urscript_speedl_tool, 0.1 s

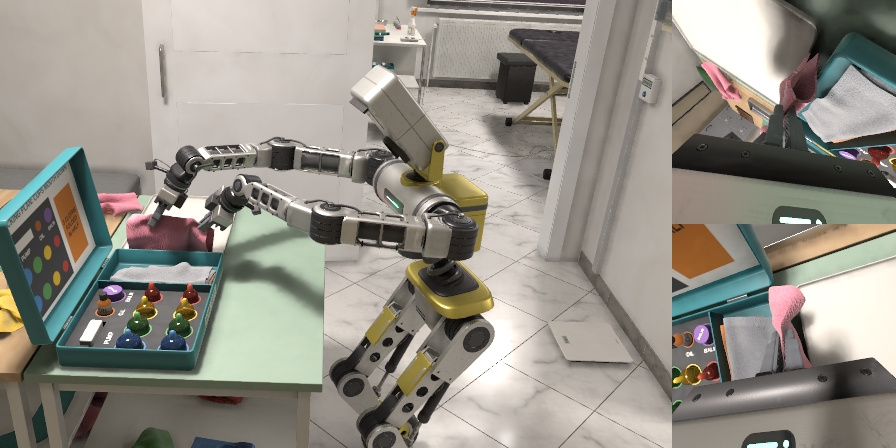R -463 820 1669, -51 86 -10, 0 11 99, 6. L -326 822 1665, -63 71 31, 0 41 -91, 5. Base. Camera 955, 2 43 90, 100 -5 0

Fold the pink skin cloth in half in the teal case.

speedl(in_tool([-0.027, -0.084, 0.052, 0.11, 0.09, 0.05]), a=5) # right
rq_move(244) # right
speedl(in_tool([0.001, 0.103, -0.001, -0.14, 0.02, 0.13]), a=5) # left
rq_move(245) # left
set_base([0.000, 0.000, 0.00])
